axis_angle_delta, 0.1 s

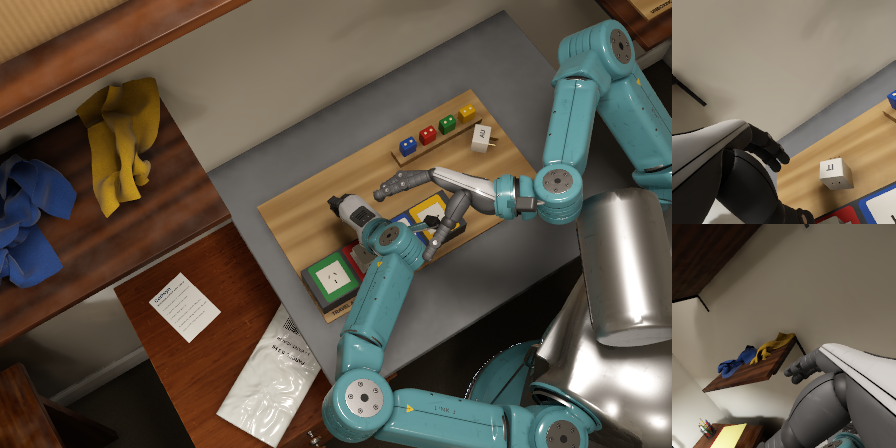R 423 126 1326, 35 89 -30, 93 -36 1, 96, tips 15 -12 123, 21 106 124, 4 106 125. L 563 56 999, 16 -9 -98, -96 22 -18, 58, tips 15 -10 124, 21 -83 125, 4 -83 125. Base. Camera 214 528 2421, 25 -29 -92, -83 -56 -4

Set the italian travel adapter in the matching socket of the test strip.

right position: 0.0 0.0 -0.1
left position: 1.0 -1.1 -0.7; rotation: -0.48 0.02 0.87 9.1; gripper: 5.8; thumb: 0.0 0.0 0.0; index: 0.0 0.0 0.0; middle: 0.0 0.0 0.0
base: 0.0 0.0 0.0
